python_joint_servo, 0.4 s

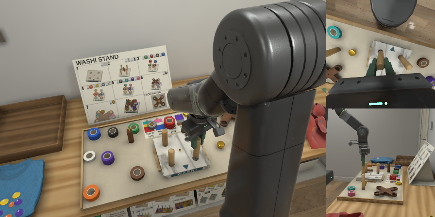R joints -4 26 103 0 52 -16, 456 -39 131, 0 0 -100, -34 94 0, 21. Torso joints 428. Base. Camera 19 176 741, 72 -16 -68, -25 -97 -3
arm.servo_j([-0.067, 0.449, 1.793, 0.000, 0.902, -0.278])
arm.gripper.move(0.021)
torso.move(0.428)
base.move(0.000, 0.000, 0.000)

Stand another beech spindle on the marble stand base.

arm.servo_j([-0.065, 0.481, 1.813, 0.000, 0.851, -0.280])
arm.gripper.move(0.011)
